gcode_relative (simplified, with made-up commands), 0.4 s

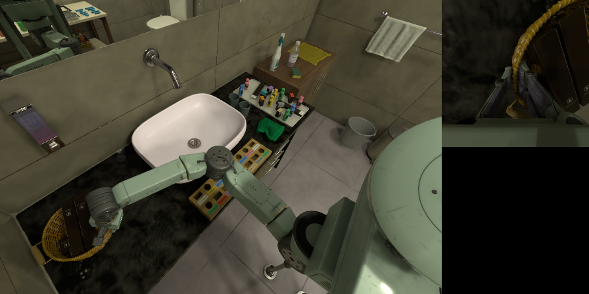R 795 309 65, 21 15 -97, 79 56 26, 11. Base. Camera 376 284 864, 32 -53 -78, -80 -59 7

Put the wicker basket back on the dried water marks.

G91 G1 X-2.1 Y3.0 Z-16.1 A0.0 B0.0 C0.0 S0.0
